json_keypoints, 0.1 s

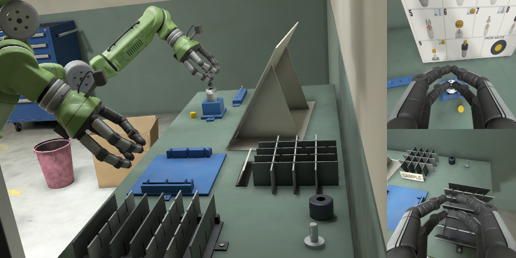R 599 -304 167, 69 16 -71, 23 -97 0, 17, tips 18 -16 146, 18 17 146, -18 17 146, -18 -17 146. L 589 409 140, 68 -14 -72, -19 -98 0, 0, tips 18 5 146, 18 -8 146, -18 -9 147, -18 9 147. Base. Camera 947 -1048 469, -28 91 -32, 96 25 -12
{"right": {"points": [516.2, -322.9, 251.9, 594.5, -285.5, 167.0, 603.1, -321.6, 167.1], "thumb": [18.4, -16.4, 146.2], "index": [18.4, 16.7, 146.1], "middle": [-18.4, 16.7, 146.1], "ring": [-18.4, -16.7, 146.1]}, "left": {"points": [506.5, 425.7, 225.6, 586.7, 399.5, 139.7, 590.6, 419.1, 139.7], "thumb": [18.4, 5.4, 146.2], "index": [18.4, -7.7, 146.1], "middle": [-18.4, -8.9, 146.9], "ring": [-18.4, 9.0, 147.2]}, "base": [0.0, 0.0, 0.000]}

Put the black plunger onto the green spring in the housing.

{"right": {"points": [516.4, -322.9, 251.8, 594.7, -285.3, 166.9, 603.3, -321.7, 167.0], "thumb": [18.4, -16.6, 146.2], "index": [18.4, 17.0, 146.2], "middle": [-18.4, 17.0, 146.2], "ring": [-18.4, -17.0, 146.2]}, "left": {"points": [506.3, 424.2, 224.7, 586.5, 398.0, 138.8, 590.4, 417.6, 138.8], "thumb": [18.4, 2.7, 145.0], "index": [18.4, -4.3, 144.9], "middle": [-18.4, -2.0, 144.3], "ring": [-18.4, 2.1, 144.5]}, "base": [-0.1, -0.1, 0.000]}
